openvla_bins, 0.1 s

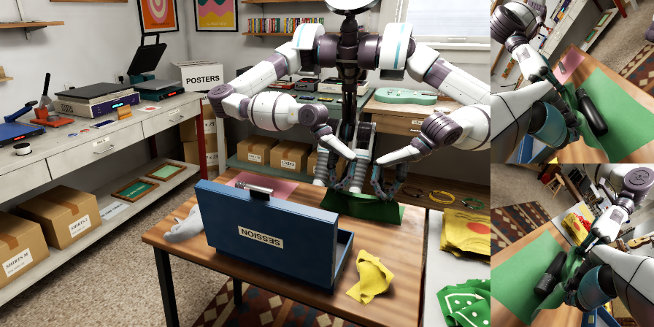R 317 71 1133, -13 98 12, 89 17 -43, 0, tips 22 47 154, 32 63 155, 6 58 154. L 455 98 1074, -13 98 12, 88 17 -44, 0, tips 21 -48 154, 31 -65 155, 6 -62 154. Base. Camera 1456, -2 -91 -42

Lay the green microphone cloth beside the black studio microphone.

131 127 134 123 128 130 0 128 128 128 128 128 128 128 128 128 131 127 133 124 128 130 0 128 128 128 128 128 128 128 128 128 128 128 128
